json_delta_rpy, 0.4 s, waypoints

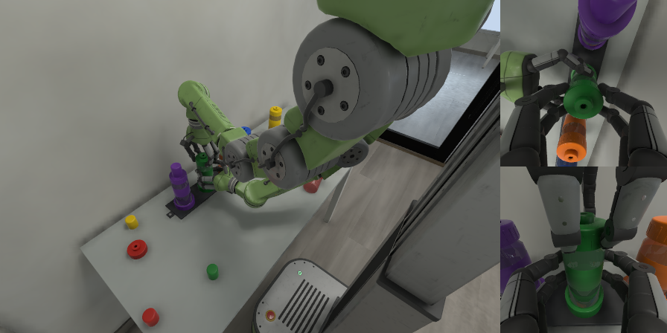R 566 52 847, 98 0 -21, 0 -100 0, 49, tips 19 -32 146, 18 33 146, -18 33 146, -18 -33 146. L 571 51 906, 0 0 -100, 98 18 0, 39, tips 19 27 145, 18 -28 145, -18 -28 146, -18 28 146. Base. Camera 16 468 1507, 45 -57 -69, -77 -64 2

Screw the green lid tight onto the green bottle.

{"right": {"position": {"x": 0.0, "y": 0.1, "z": -0.2}, "rotation": {"roll": 0.0, "pitch": 0.1, "yaw": 0.1}, "grip": 0.27, "thumb": {"thumb_x": -0.2, "thumb_y": 27.6, "thumb_z": -9.5}, "index": {"index_x": 0.0, "index_y": -39.6, "index_z": -15.6}, "middle": {"middle_x": 0.0, "middle_y": -39.7, "middle_z": -16.8}, "ring": {"ring_x": 0.0, "ring_y": 38.8, "ring_z": -15.6}}, "left": {"position": {"x": -0.1, "y": -0.2, "z": -0.1}, "rotation": {"roll": 0.0, "pitch": -0.2, "yaw": -51.3}, "grip": 0.19, "thumb": {"thumb_x": -1.1, "thumb_y": -24.8, "thumb_z": -10.2}, "index": {"index_x": 0.0, "index_y": 36.8, "index_z": -16.2}, "middle": {"middle_x": 0.0, "middle_y": 37.1, "middle_z": -17.2}, "ring": {"ring_x": 0.0, "ring_y": -35.9, "ring_z": -16.0}}, "base": {"forward": 0.1, "left": -0.1, "turn_left": 0.0}}
